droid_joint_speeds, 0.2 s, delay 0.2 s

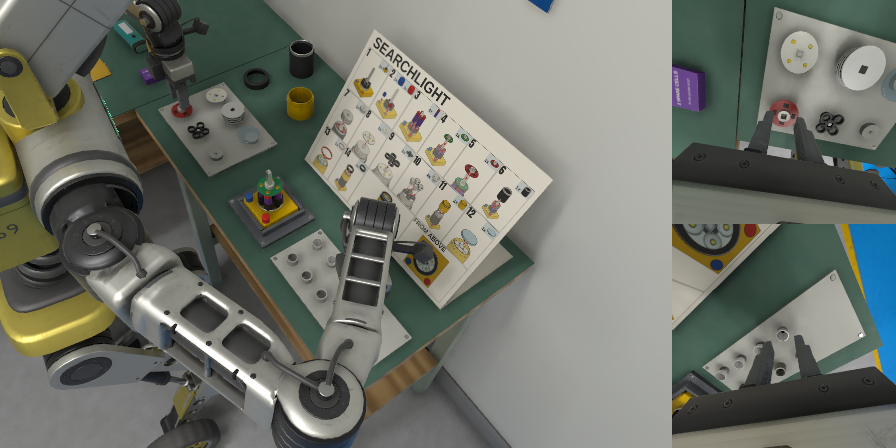R joints 94 69 -105 118 -95 79 -115, 373 -293 48, 0 0 -100, -28 -96 0, 30. L joints 94 82 -109 141 -101 80 -114, 269 282 48, 0 0 -100, 11 -99 0, 30. Torso joints 358. Base. Camera 89 -610 860, 32 46 -83, 87 -49 6

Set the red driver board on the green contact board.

[0.00, 0.00, 0.00, 0.00, 0.00, 0.00, 0.00, 0.73, -0.04, -0.01, -0.02, 0.00, -0.05, -0.03, 0.00, 0.73, 0.000, 0.000, 0.000, 0.00]
